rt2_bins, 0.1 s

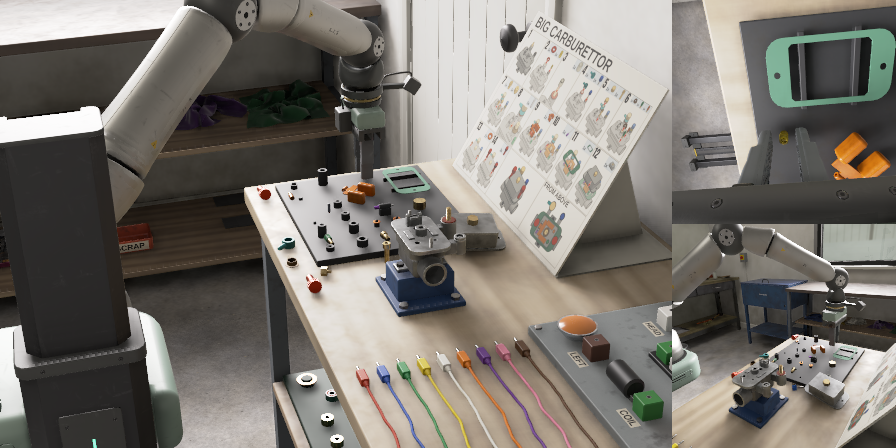R 427 -507 881, 0 0 -100, -100 0 0, 23. Camera -1285 -23 1649, 87 -22 -44, -26 -96 -3

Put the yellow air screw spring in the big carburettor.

0 128 128 128 129 129 128 209
